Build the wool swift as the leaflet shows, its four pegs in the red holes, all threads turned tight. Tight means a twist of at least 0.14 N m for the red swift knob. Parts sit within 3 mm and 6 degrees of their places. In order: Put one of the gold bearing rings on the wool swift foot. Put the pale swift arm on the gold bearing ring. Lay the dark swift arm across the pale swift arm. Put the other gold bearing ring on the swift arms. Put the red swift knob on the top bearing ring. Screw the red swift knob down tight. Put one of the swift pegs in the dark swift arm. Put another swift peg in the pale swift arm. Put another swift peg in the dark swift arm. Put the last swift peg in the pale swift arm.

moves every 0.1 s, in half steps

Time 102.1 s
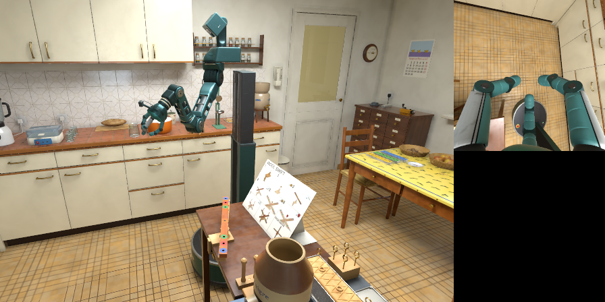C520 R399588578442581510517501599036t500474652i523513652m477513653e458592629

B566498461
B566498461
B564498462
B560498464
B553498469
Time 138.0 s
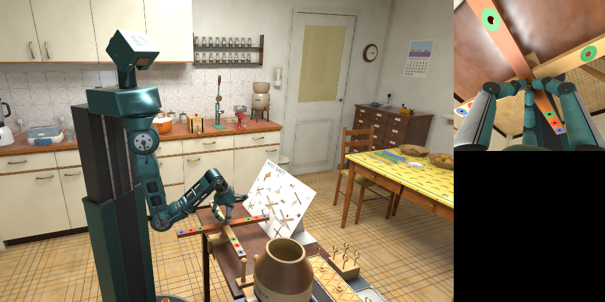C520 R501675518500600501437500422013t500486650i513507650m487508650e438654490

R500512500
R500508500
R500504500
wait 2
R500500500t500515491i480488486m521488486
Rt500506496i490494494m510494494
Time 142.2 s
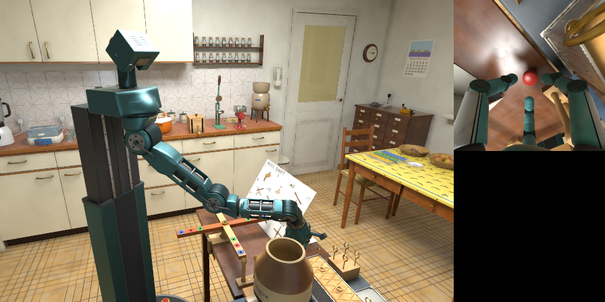C520 R573687473500600500419499441048t500468653i528516653m472516653e494624475

hold
R500514500501500499500
R500528497
R500536497
R501534499
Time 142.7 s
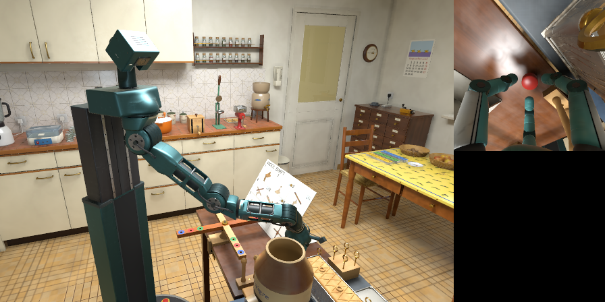C520 R573692473500600500419500441048t500468653i528516653m472516653e494623475

R500528500
R499518501
R500508500
hold
hold
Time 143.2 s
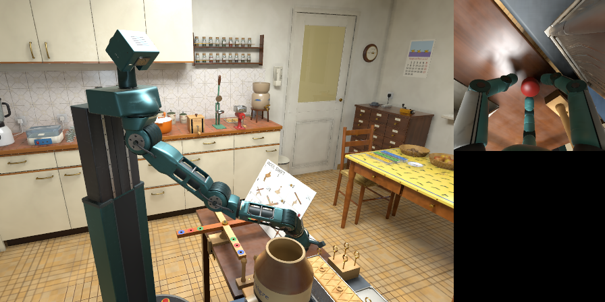C520 R573696473500600500419500441048t500468653i527516652m472516653e495622475

Rt500504500i498499500m502499500
Rt500506500i496498500m504497500
Ri496498500
Rt500506500i496498500m504497500
Rt500506500i496498500m504497500
Rt500506500i496498500m504497500
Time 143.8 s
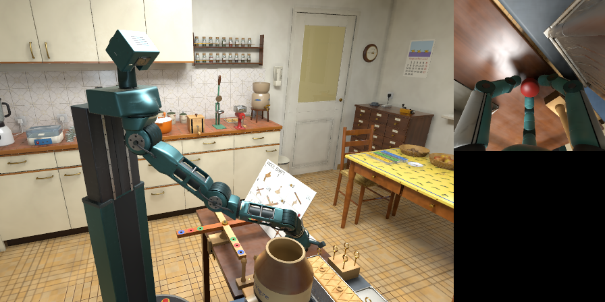C520 R573696473500600500419500441035t500476653i523513652m477513653e495622475

Rt500506500i496498500m504497500
Rt500501500i498499500m505497500
Rt500506497i493496497m507496497
Rt500512494i485491492m515491492
hold
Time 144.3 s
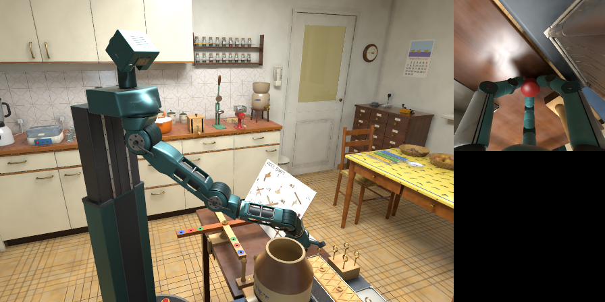C520 R573696473500600500419500441028t500480652i520512652m480511652e495622475

hold
hold
R500494500e497496500
R500482500t500512495i485491493e497486500
R500468500e497472500
R499456499i484491492m515492492e496466502
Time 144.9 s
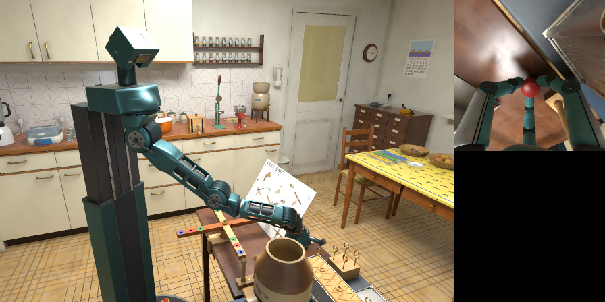C520 R573692473500600500419500441028t500480652i520512652m480511652e495619475

R499448499t500513494m516491492e494466500
R500452500e496464502
R500462500i484490492e500462500
R499464501e500462500
R500462500i483490491m516491491e500460500
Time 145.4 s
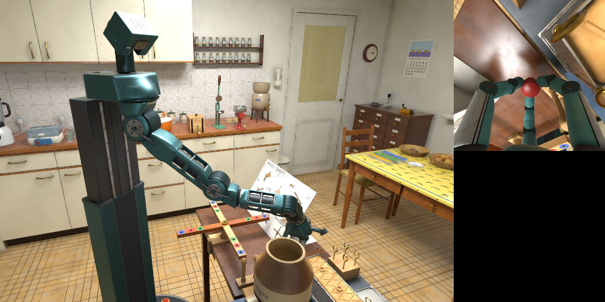C520 R573680473500600500419500441028t500480652i520512652m480511652e495609475

R500460500m517491491e500460500
R500462500e500460500
R500462500t500514494e500460500
R500462500e500460500
R500460500i482489491m517491491e500460500
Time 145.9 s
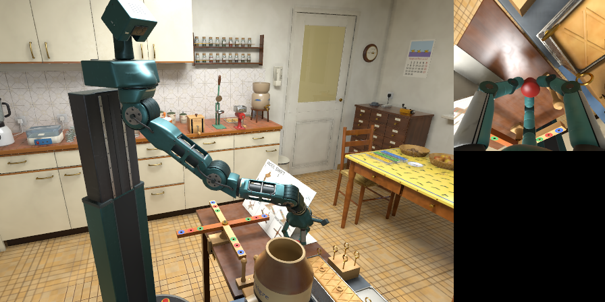C520 R573670473500600500419500441027t500480652i520512652m480511652e495599475

R500460500e500460500
R500460500t500514493i482489490m518490490e500460500
R500462500t500515493i481489490e500460500
R500466500i481488490m519490490e500458500
R500476500e503458500
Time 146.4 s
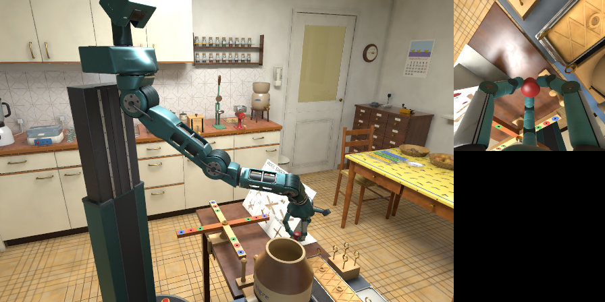C520 R573660473500600500419500441027t500480652i520512652m480511652e495588475

R500488500m519490490e503474500
Re500492500
hold
hold
R488500508500492500500
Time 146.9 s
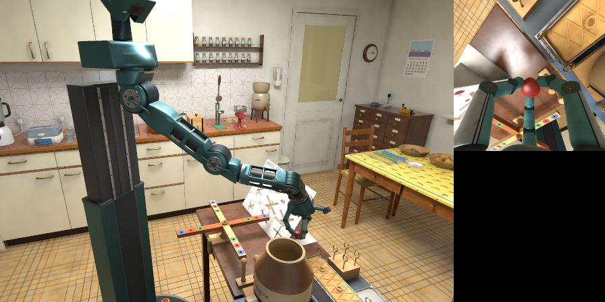C520 R573659473500600500419500441027t500480652i520512652m480511652e495585475

R471502517500486500500
R450506531500478500500
R438506541500472500500
R427508547500466500500i480488489m519490490
R423510549500462500500
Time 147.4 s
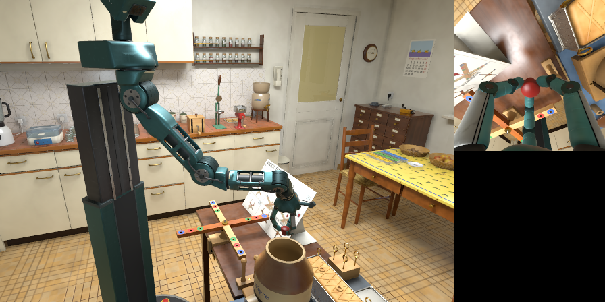C520 R560660481501600500434501425027t500480652i520512652m480511652e482598479

R419512550500462500500
R420510552500462503500
R420510552500462503500
R422510550501462501500
R420510549501462501500
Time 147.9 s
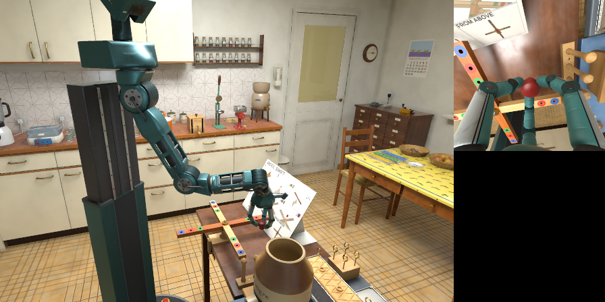C520 R538663495501600500464501407027t500480652i520512652m480511652e465609484

R422510550500462503500
R420510552500462503500
R420510552501460501500
R422510550500462500500i480488489m520490490
R423510549500462500500i480488489m520490490
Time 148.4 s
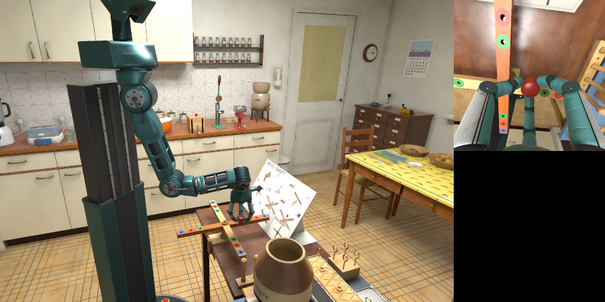C520 R517665508501600500499500400027t500480652i520512652m480511652e450615488

R428510546501466501500i480488489m520490490
R437508540500470503500i480488489m520490490
R453506528500478503500i480488489m520490490
R470504518501486501500i480488489m520490490
R485502511501494501500i480488489m520490490
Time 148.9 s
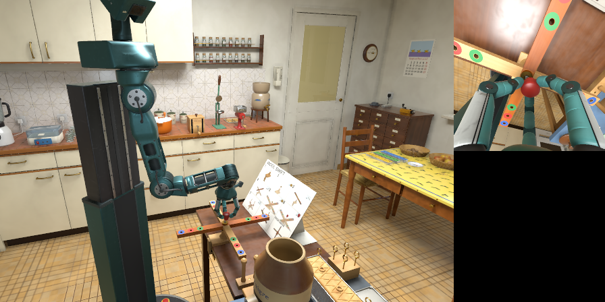C520 R502667517500600500523500403027t500480652i520512652m480511652e441617489

Ri480488489m520490490
Ri480488489m520490490
Ri480487489m520490490
Ri480487489m520490490
Ri480487489m520490489
Ri481487489m520490489
Ri481487489m520490489
Ri481487489m520490490
R499502501i481487489m520490490
R497504503i481487489m520490490
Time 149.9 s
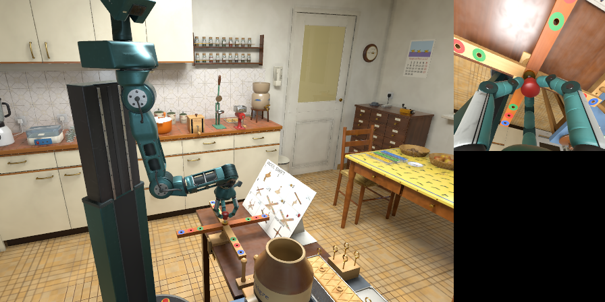C520 R502667518500600501523501403027t500480652i520512652m480511652e441617489

R497508503i481487489m520490490
R500512500i481487489m520491489
R500514500i481487489m520491489
R500514500499500499500i481487489m520491490
R500512500i481487489m520491490
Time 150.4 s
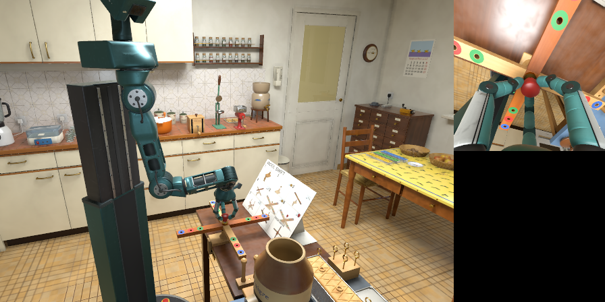C520 R501671519500600500523500403027t500480652i520512652m481511652e440617489

R500508500500502500500i481487489m520491490
R500504500500516500500i481487489m520491490
R500504500500532500500i481487489m520491490
R500504500500554500500i481487489m520491490
R500502500500572500500i481487489m520491490
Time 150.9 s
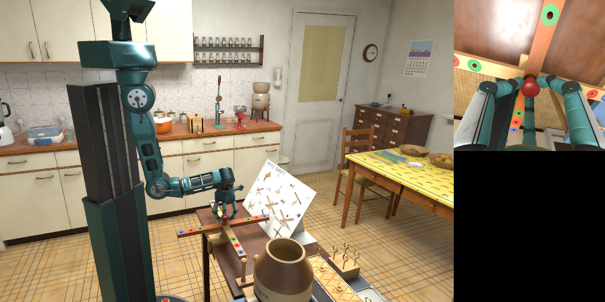C520 R502671519500600500501500400027t500480652i520512652m480511652e437617489

R499502499500580500500i481487489m520491490
R499502499500582500500i481487489m520491490
R499502499500578500500i481487489m520491490
R497502500501570499500i481487489m520491490
R497502500501554499500t501515493i481487489m520491490
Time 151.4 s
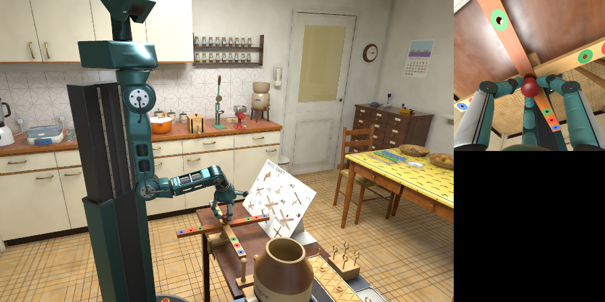C520 R502671518500600500437500422027t500480652i520512652m481511652e427618487

R497502500501538501500t501515493i481487489m520491490
R497496500500520500500t501515493i481487489m520491490
R497490500t501515493i481487489m520491490
Rt501515493i481487489m520491490
Rt501515493i481487489m520491490
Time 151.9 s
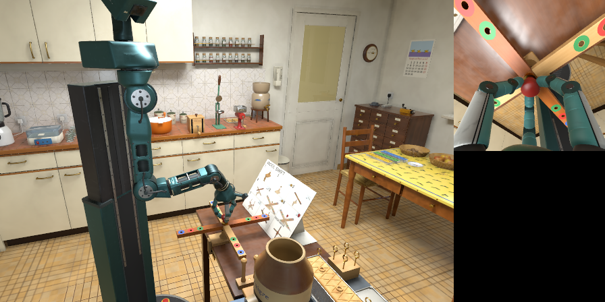C520 R502671518500600500424500435027t500480652i520512652m481511652e425618486

Rt501515493i481487489m520491489
Rt501515493i481487489m520491489
Rt501512495i485490493m515493493
R497494500t500504498i495496498m505498498
R497498500t500499500i501500500m499500500
Rt500499500m499501500
